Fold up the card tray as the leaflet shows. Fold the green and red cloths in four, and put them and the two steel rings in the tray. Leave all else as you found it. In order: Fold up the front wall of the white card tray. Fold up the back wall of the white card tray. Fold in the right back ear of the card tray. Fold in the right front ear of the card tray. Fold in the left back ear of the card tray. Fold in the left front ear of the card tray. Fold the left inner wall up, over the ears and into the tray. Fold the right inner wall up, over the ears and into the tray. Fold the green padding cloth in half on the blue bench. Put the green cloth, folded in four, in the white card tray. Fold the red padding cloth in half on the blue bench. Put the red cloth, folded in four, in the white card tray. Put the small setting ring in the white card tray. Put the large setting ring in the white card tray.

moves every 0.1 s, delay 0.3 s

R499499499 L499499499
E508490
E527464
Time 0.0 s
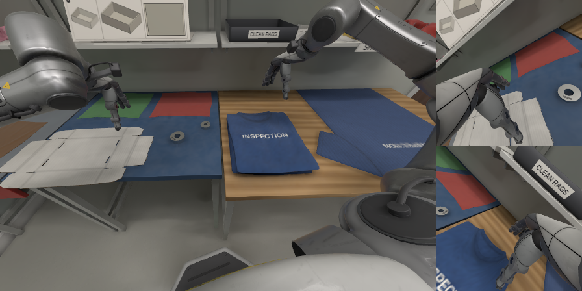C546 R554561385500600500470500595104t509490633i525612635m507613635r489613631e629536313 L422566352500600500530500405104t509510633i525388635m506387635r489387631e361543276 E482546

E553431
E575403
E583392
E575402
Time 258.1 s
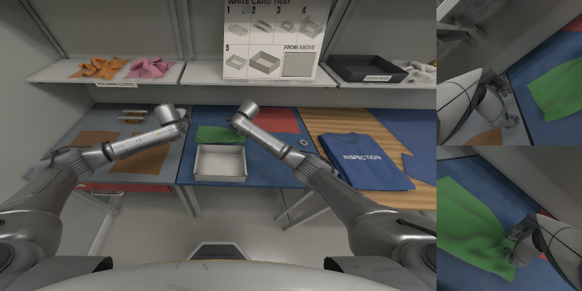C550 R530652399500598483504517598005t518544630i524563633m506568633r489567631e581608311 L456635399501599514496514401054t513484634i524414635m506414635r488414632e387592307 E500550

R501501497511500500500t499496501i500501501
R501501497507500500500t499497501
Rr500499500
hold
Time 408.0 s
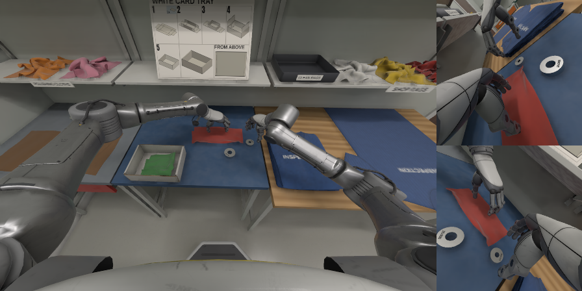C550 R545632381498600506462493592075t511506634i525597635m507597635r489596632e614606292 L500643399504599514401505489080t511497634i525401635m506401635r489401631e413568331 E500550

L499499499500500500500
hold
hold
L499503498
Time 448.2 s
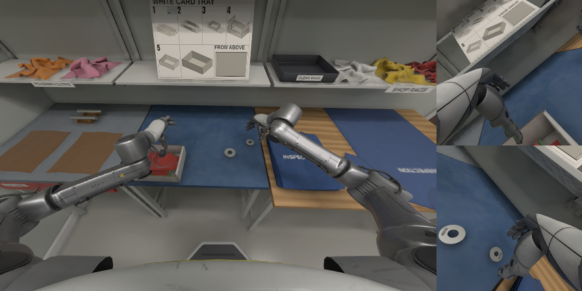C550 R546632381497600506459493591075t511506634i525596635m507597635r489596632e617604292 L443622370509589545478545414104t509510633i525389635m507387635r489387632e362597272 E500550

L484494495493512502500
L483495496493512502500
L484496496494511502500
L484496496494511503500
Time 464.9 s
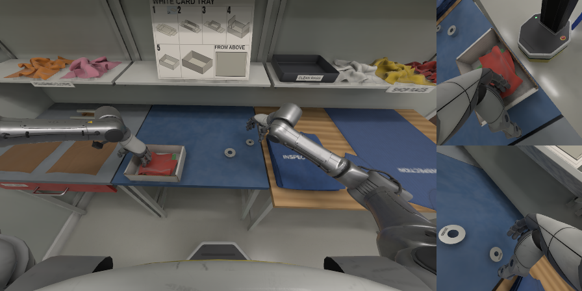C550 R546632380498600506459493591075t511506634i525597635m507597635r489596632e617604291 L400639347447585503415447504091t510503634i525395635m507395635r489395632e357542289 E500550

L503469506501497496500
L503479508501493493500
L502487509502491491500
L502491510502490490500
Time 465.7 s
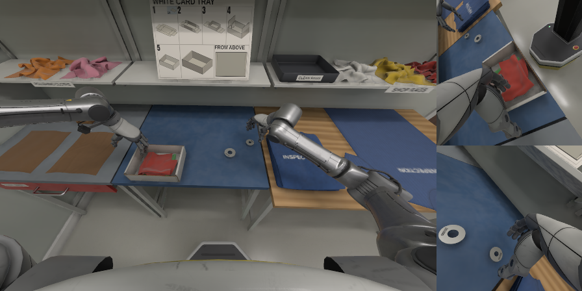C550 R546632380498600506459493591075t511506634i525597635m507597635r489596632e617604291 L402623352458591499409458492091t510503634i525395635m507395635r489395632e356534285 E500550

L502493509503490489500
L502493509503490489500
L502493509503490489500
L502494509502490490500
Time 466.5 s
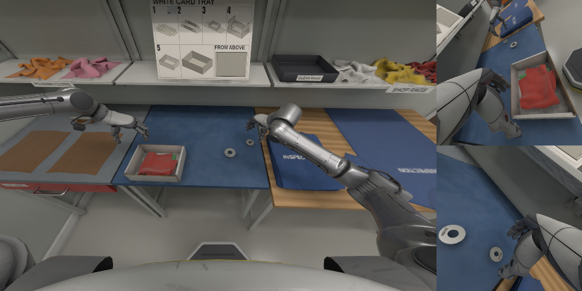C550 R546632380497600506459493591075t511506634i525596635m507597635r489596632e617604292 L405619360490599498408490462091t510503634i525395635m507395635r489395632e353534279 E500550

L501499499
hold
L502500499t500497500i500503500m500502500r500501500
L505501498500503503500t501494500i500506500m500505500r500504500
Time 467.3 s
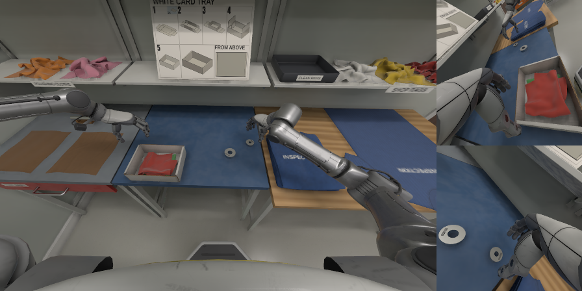C550 R546632380498600506459493591075t511506634i525596635m507597635r489596632e617604292 L407618362498600500410498456083t511498634i525400635m507399635r489397632e353535278 E500550

L512502496499508505500t500499500i500501500r500501500
L512502496498508506500r500501500
L512502496498508506500
L511503496499508506500
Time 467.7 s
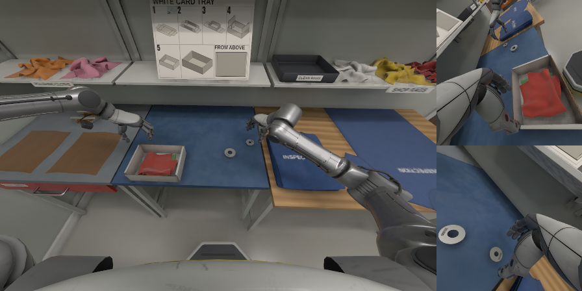C550 R546632380498600506459493591075t511506634i525596635m507597635r489596632e617604291 L411619362490600498406490466075t511493634i525404635m507401635r489402632e355535283 E500550

L511503496499508505500
L511502497498508505500
L512503497498508506500
L512506497499509506500
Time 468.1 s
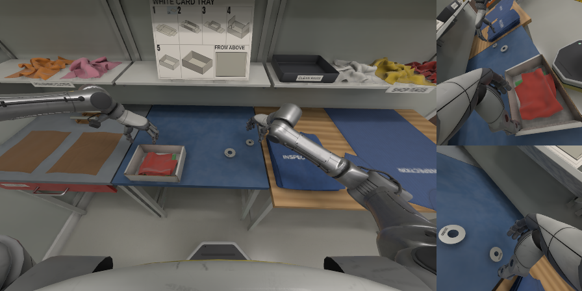C550 R546632380498600506459493591075t511506634i525596635m507597635r489596632e617604291 L416621360480598498404480480075t511494634i525404635m507403635r489403632e357536288 E500550

L513509496499509505500
L513513496499509505500
L512516497500508505500
L511519498500507504500
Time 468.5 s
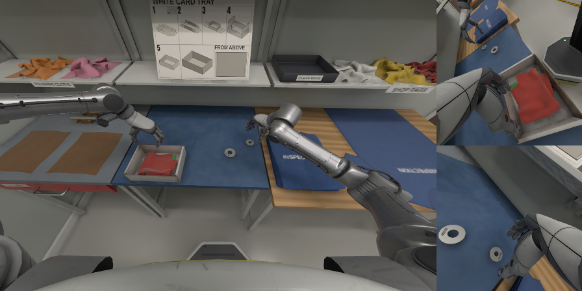C550 R546632380498600506459493591075t511506634i525596635m507597635r489596632e617604291 L419623359473596498404473491075t511494634i525404635m507403635r489403632e361537294 E500550

L508521498500505502500
L505523498e508511511
L502525498e506511508
L501525499501500501500e504514506
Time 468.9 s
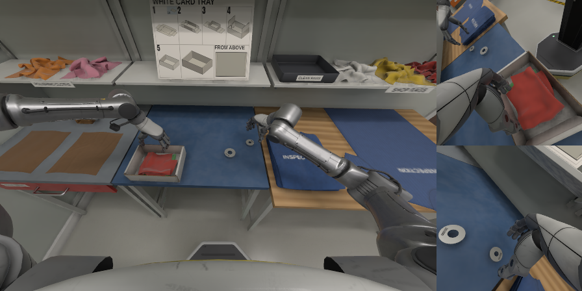C550 R546632380498600506459493591075t511506634i525596635m507597635r489596632e617604291 L425631358466594501406466503075t511494634i525404635m507403635r489403632e364541300 E500550

L501524499
L501514499
hold
hold
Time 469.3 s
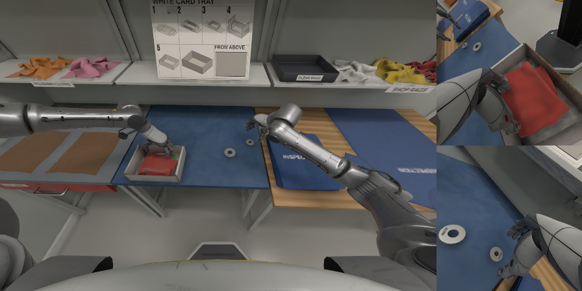C550 R546632380497600506459493591075t511506634i525597635m507597635r489596632e617604291 L426642358465594501406465504075t511494634i525404635m507403635r489403632e367546303 E500550

hold
hold
L501499496
L502499493
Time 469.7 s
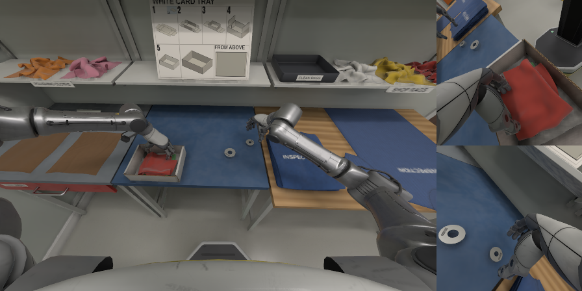C550 R546632380497600506459493591075t511506634i525597635m507597635r489596632e617604291 L426644358465594502406465504075t511494634i525404635m507403635r489403632e367549303 E500550

L503499491
L503499491
L503499491
L503499491
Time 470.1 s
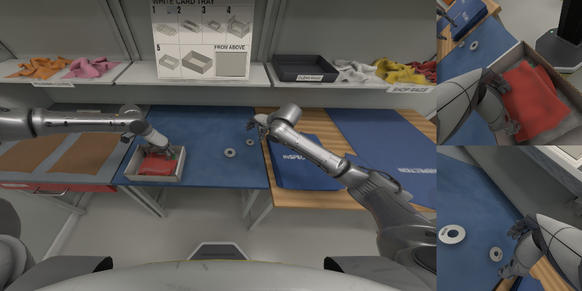C550 R546632380497600506459493591075t511506634i525596635m507597635r489596632e617604291 L426644357465594502406465504075t511494634i525404635m507403635r489403632e367548303 E500550

L503499492
L503499492
L503499491
L503499491
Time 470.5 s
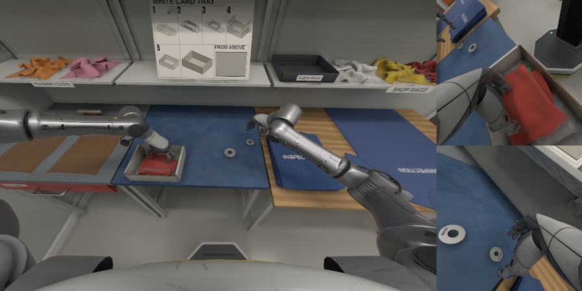C550 R546632380497600506459493591075t511506634i525596635m507597635r489596632e617604291 L427644353465594502406465504075t511494634i525404635m507403635r489403632e366548302 E500550

L503499491
L503499492
hold
hold
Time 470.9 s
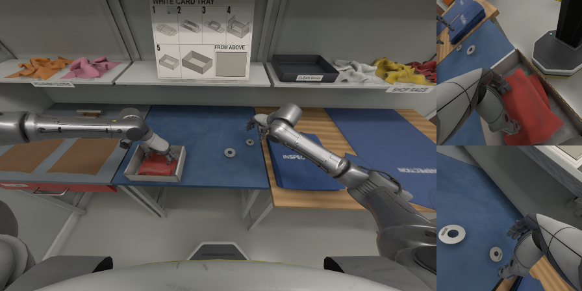C550 R546632380497600506459493591075t511506634i525596635m507597635r489596632e617604291 L428644350465594502406465504075t511494634i525404635m507403635r489403632e365548301 E500550

hold
L499501499
L498503498
L499502496
L500500493
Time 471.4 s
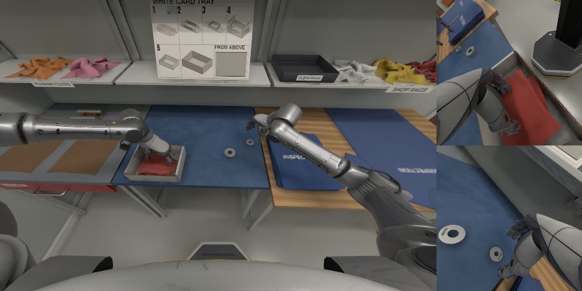C550 R546632380497600506459493591075t511506634i525596635m507597635r489596632e617604291 L429644349465594502406465504075t511494634i525404635m507403635r489403632e364548300 E500550

L501500492
L501500492
L502499492
L502499492
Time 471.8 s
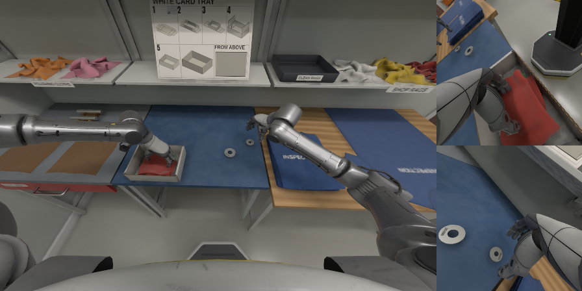C550 R546632380497600506459493591075t511506634i525597635m507597635r489596632e617604291 L428645347465594502406465504075t511494634i525404635m507403635r489403632e364549299 E500550

L502499492
L502499492
L502499491
L501499492
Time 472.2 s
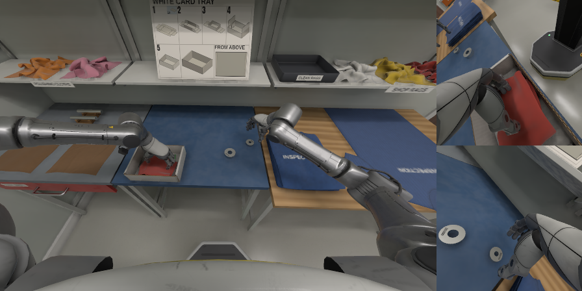C550 R546632380497600506459493591075t511506634i525597635m507597635r489596632e617604291 L429645344465594502406465504075t511494634i525404635m507403635r489403632e363549298 E500550

hold
hold
hold
L500494499
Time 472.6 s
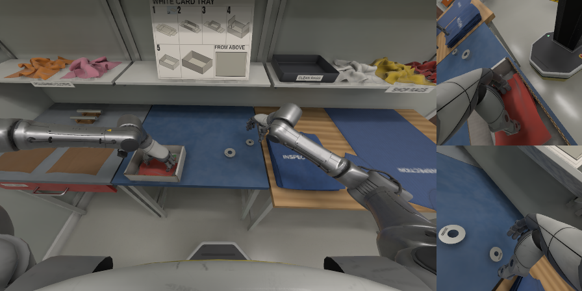C550 R546632380497600506459493591075t511506634i525597635m507597635r489596632e617604291 L429645341465594502406465504075t511494634i525404635m507403635r489403632e362549297 E500550

L500489498
L501486499
L501484499
L499473500e499481498
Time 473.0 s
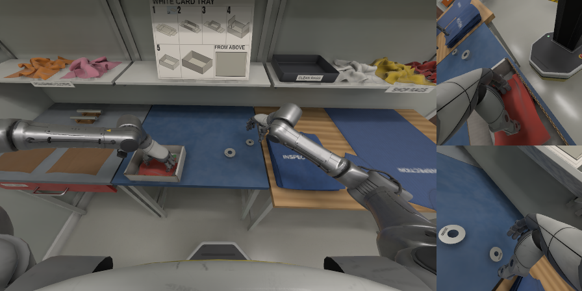C550 R546632380497600506459493591075t511506634i525596635m507597635r489596632e617604291 L429644341465594502406465504075t511494634i525404635m507403635r489403632e362548296 E500550

L496463503500499499500
L491467508501494496500
L484477513501489493500
L479484517502487491500
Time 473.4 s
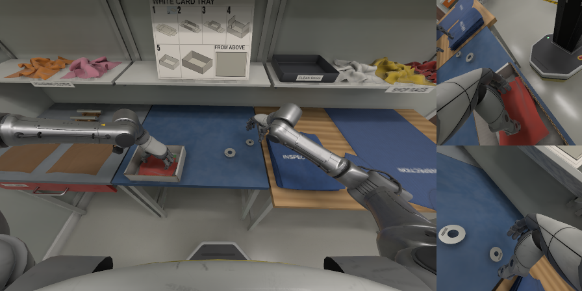C550 R546632380497600506459493591075t511506634i525597635m507597635r489596632e617604291 L429637341465594502406465504075t511494634i525404635m507403635r489403632e361543295 E500550

L477487519502486491500
L477488520502486491500
L477489519502486491500
L477488519502486491500
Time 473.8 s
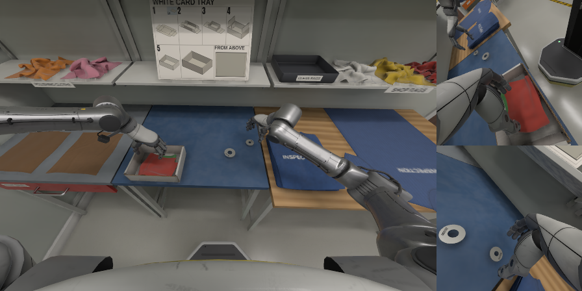C550 R546632380497600506459493591075t511506634i525596635m507597635r489596632e617604291 L424626346474597500404474491075t511494634i525404635m507403635r489403632e357537288 E500550

L477488519502486491500
L476488519503486491500
L478489518503486491500
L487493510
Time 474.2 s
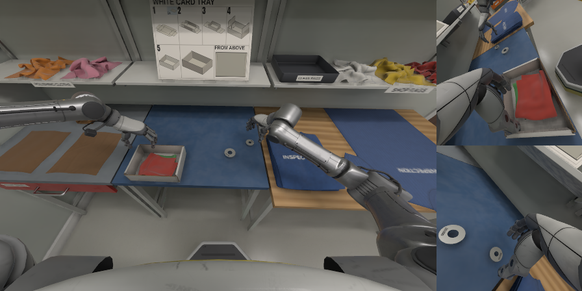C550 R546632380497600506459493591075t511506634i525597635m507597635r489596632e617604291 L414621355488599498405488471075t511494634i525404635m507403635r489403632e354535282 E500550

L496497503501497499500
hold
L501499499500500500500
hold
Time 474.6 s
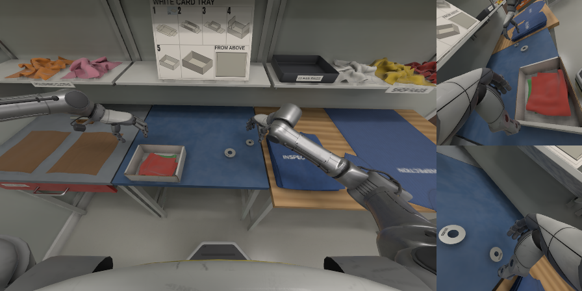C550 R546632380498600506459493591075t511506634i525597635m507597635r489596632e617604291 L406618363500600500411500454075t511494634i525404635m507403635r489403632e353535278 E500550

hold
R500508502i500498500m500498500r500499500 L485497496500499500500
R499517504499500500500t501503500i500495500m500495500r500496500 L469496493500497500500
R498520505498500499500 L462496491500497500500
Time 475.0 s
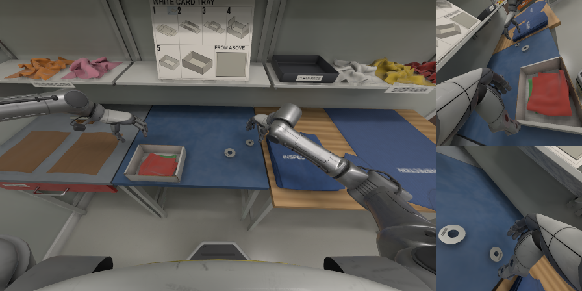C550 R546632380498600506459493591075t511506634i525597635m507597635r489596632e617604291 L406618363500600500412500453075t511494634i525404635m507403635r489403632e352535278 E500550

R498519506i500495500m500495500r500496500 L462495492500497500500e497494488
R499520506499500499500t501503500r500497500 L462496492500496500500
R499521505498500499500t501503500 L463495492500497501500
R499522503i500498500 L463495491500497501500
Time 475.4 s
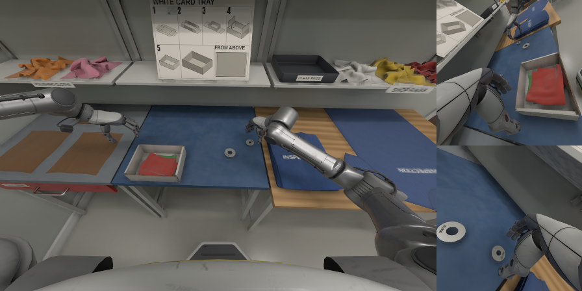C550 R545638382498600504459495591069t512508634i525592635m507593635r489593632e615606292 L395617361500600500413501451075t511494634i525404635m507403635r489403632e351534272 E500550

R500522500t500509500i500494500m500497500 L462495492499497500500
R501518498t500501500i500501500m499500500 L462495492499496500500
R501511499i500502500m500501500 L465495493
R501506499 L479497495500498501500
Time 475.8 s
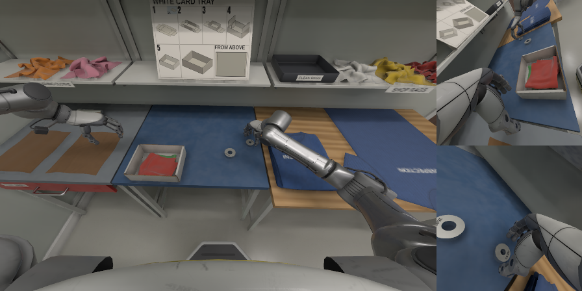C550 R545647385499600502458498591063t512511634i525590635m507590635r489591632e611609293 L379615358500600501415500447075t511494634i525404635m507403635r489403632e349531266 E500550

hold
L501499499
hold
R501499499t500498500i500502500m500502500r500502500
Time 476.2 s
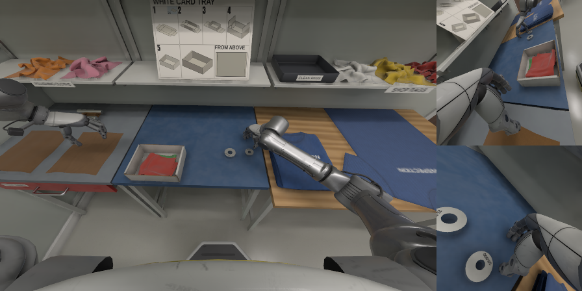C550 R545652385500600502458498591062t512512634i525590635m507590635r489591632e610611292 L365613356500600500418500443075t511494634i525404635m507403635r489403632e349530263 E500550

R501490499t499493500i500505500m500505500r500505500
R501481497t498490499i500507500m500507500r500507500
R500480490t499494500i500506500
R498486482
